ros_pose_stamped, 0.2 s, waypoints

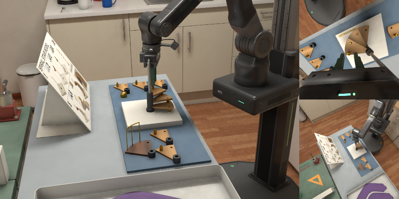R 522 -80 985, 0 0 -100, 69 73 0, 30. Base. Camera 1287 1057 1572, -49 -75 -44, -83 56 -3
pose: {position: {x: 0.5223, y: -0.0800, z: 0.9847}, orientation: {x: 0.369, y: 0.929, z: 0.000, w: 0.000}}
gripper: {position: 0.0296}
base: {forward: 0.0000, left: 0.0000, turn_left: 0.000}

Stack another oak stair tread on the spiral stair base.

pose: {position: {x: 0.5223, y: -0.0803, z: 1.0323}, orientation: {x: 0.364, y: 0.931, z: -0.001, w: 0.000}}
base: {forward: -0.0002, left: -0.0002, turn_left: 0.000}
